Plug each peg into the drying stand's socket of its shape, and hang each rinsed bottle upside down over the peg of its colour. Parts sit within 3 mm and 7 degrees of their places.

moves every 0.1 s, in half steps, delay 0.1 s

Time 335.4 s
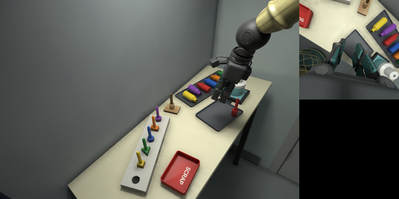C539 R557607382476596510540500592030e633470316

R570506539498498499500
R555510530
R539516521501500498500
R520522509
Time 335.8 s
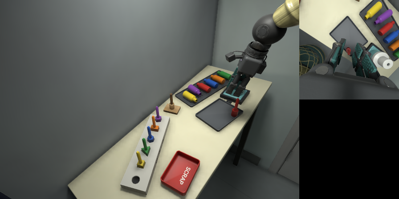C539 R572610391476597509539501592030e646471322

R508526502
R502520501
R500512500
hold
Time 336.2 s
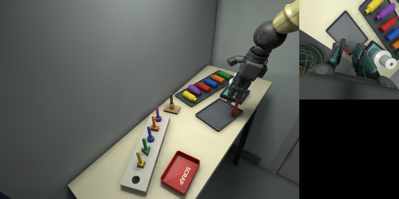C539 R574614392476597510539500592030e645473325

hold
hold
hold
hold
R500518500
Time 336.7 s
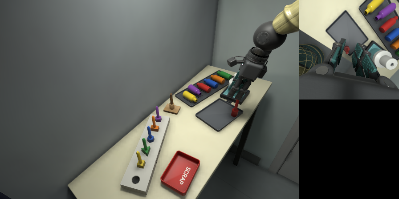C539 R574615391476597510539500592030e645473325

R500536500
R499544502
R500540500
R499526497
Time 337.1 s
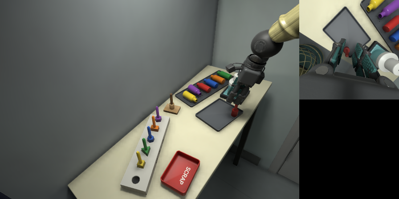C539 R573622392476597510539500592030e643476328

R499512497
hold
R500500500
R500500500500500500470
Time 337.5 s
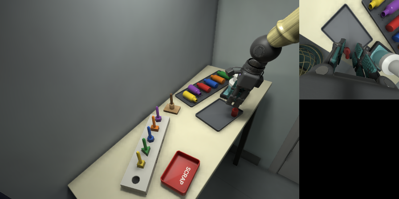C539 R573625392476597510539500592030e642478330

hold
hold
hold
hold
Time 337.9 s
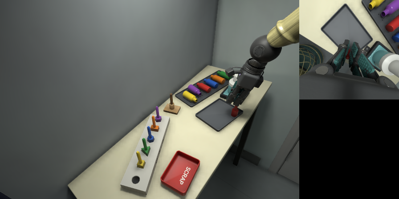C539 R573625392476597510539500592010e642478331

hold
R500480500
R494462494
R468458476
R437466456500502500500
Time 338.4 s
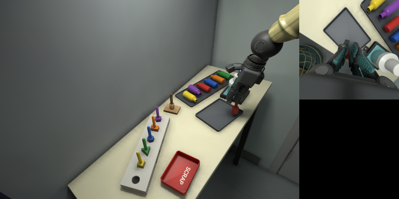C539 R572620391476597510540500592010e643476328

R417480447
R412490444500502500500
R413494442
R413494442499502502500
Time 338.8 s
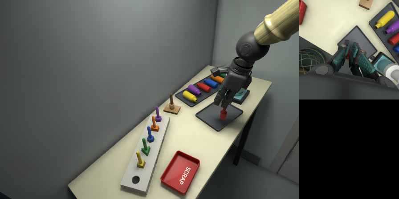C539 R554616379477597511541500591010e630473320

R413494442
R415496443500502500500
R415496443500504500500
R413494442
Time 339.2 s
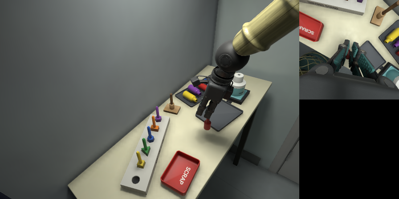C539 R535615367477597511543500590010e615472311

R413494442
R415494443500502500500
R415494443499504502500
R414494441e440512448
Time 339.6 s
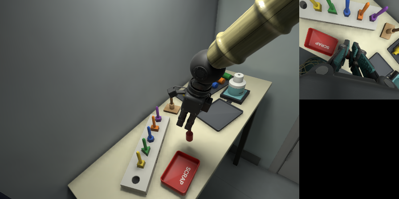C539 R516614354477597511545500590010e600473300

R415494443500502500500e439514446
R415494443500502500500e443516451
R415494443e447518453
R414496445501502503500e448522454
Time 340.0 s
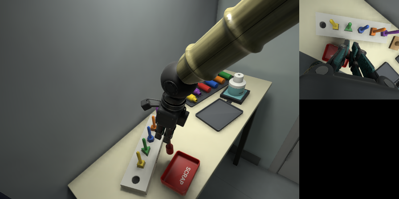C539 R497613341478597512546500589010e586476288

R414496445502504501500e448524454
R417494444e452524456
R427496450499502502500e461522468
R440500460e474520489
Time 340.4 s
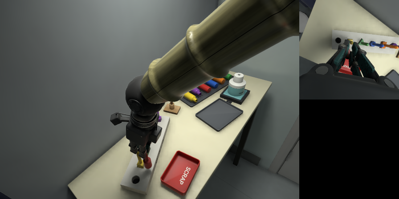C539 R478612329478597513548499588010e575482278

R456504472e483518502
R470510480e488516509
R484520488e492514521
R495526497e493512519
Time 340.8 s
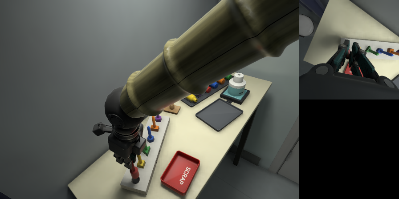C539 R469614323477597512548500588010e570486276

R500520500500500500500e494508510
R500510500
R500502500
hold
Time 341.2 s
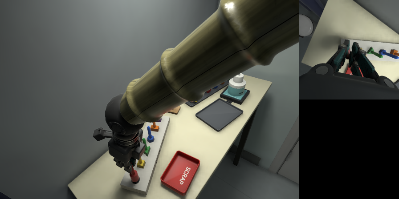C539 R468617323477597512548500588010e568488279

hold
hold
hold
R500502500500498500500
R500506500500494500500
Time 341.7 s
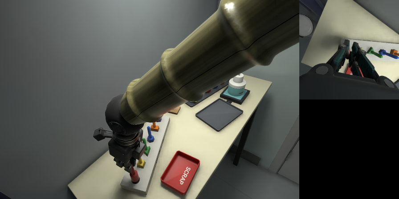C539 R469618323477597512548500588010e568488279

R500514500500494500500
R500520500
R500526500
R500532500
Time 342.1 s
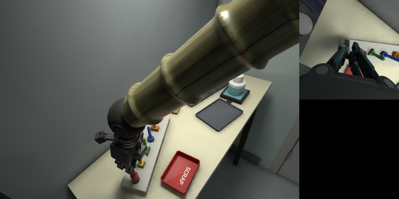C539 R468621323477597511545500589010e568489281

R500538500
R500540500
R502530501
hold
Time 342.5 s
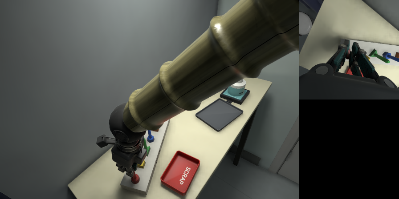C539 R468624323477597511545500589010e566491282

R502526501
hold
R502524501
R502512501
R502500501
R502496501
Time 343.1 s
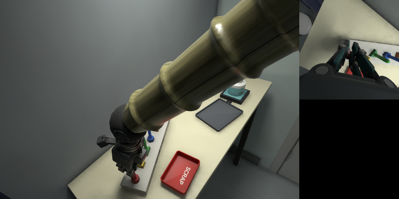C539 R468624323477597512545500589010e566491282

hold
R502498501
R500500500
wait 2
R502500501501500498520
